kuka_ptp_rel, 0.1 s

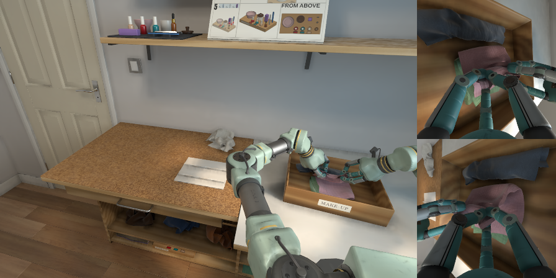R joints 78 28 -65 83 -125 75 -25, 672 -50 89, 44 53 -73, -41 -60 -69, 0, tips 0 -8 147, 7 1 149, -8 5 149. L joints 90 26 -86 71 -94 61 -41, 681 32 89, 33 -60 -73, 28 -67 68, 0, tips 0 5 148, 7 -3 149, -9 -8 149. Torso joints 223. Base. Camera -204 306 666, 85 22 -47, 25 -97 1

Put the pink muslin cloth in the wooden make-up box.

R: PTP_REL {A1 0.07, A2 0.29, A3 -0.33, A4 0.59, A5 0.21, A6 0.86, A7 0.35}
R: GRIP(7.6)
L: PTP_REL {A1 0.06, A2 0.16, A3 -0.36, A4 0.87, A5 -0.25, A6 0.29, A7 0.91}
L: GRIP(6.6)
